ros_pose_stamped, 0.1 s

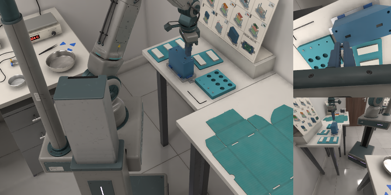R 398 -323 942, 0 -1 -100, 97 25 0, 5. Base. Camera -835 -232 1899, 71 6 -70, 2 -100 -6
pose: {position: {x: 0.3975, y: -0.3228, z: 0.9417}, orientation: {x: 0.612, y: 0.790, z: -0.003, w: 0.002}}
gripper: {position: 0.0051}
base: {forward: 0.0000, left: 0.0000, turn_left: 0.000}

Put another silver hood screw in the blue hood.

pose: {position: {x: 0.4192, y: -0.3037, z: 0.9484}, orientation: {x: 0.548, y: 0.836, z: -0.002, w: 0.002}}
gripper: {position: 0.0001}
